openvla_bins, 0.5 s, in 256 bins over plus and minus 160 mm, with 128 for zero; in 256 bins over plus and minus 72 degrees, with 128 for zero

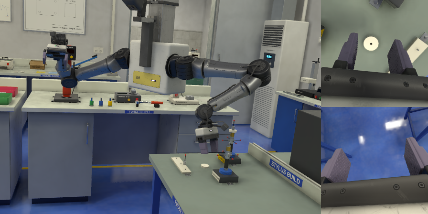R -539 -236 1761, 8 74 -67, -98 -7 -20, 94. L 222 196 1557, 14 99 -9, -80 6 -59, 53. Base. Camera 1384, 8 -97 -21

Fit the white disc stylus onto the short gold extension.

128 128 128 128 128 128 255 123 155 140 122 119 120 144 128 128 128
